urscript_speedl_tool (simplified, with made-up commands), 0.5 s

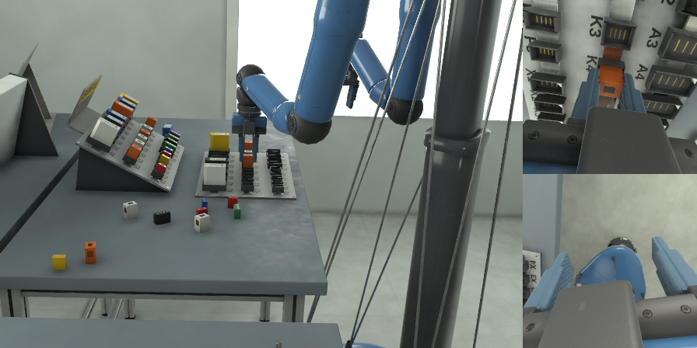R 252 444 1905, -9 98 18, 92 2 39, 94. L -18 540 1633, -1 100 0, -100 -1 -2, 26. Base. Camera 588, 1 34 94, 100 -4 0

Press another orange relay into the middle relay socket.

right: speedl(in_tool([0.000, 0.000, 0.000, 0.00, 0.00, 0.00]), a=5)
right: rq_move(0)
left: speedl(in_tool([0.000, 0.000, 0.016, 0.00, 0.00, 0.00]), a=5)
left: rq_move(255)
set_base([0.000, 0.000, 0.000])
